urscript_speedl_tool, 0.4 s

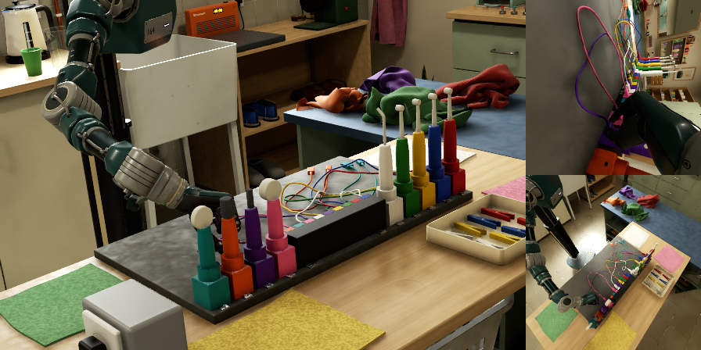R -116 649 1404, 42 79 -45, 72 1 69, 1, tips 16 35 124, 16 56 126, 7 45 62, -10 42 56, -22 42 51. Base. Camera 710, -3 34 94, 100 8 0

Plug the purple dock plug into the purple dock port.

speedl(in_tool([-0.014, 0.001, 0.011, 0.00, 0.00, 0.00]), a=5)
rq_move(255)
set_thumb([0.000, 0.000, 0.000])
set_index([0.000, 0.000, 0.000])
set_middle([0.000, 0.000, 0.000])
set_ring([0.000, 0.000, 0.000])
set_little([0.000, 0.000, 0.000])
set_base([0.000, 0.000, 0.000])
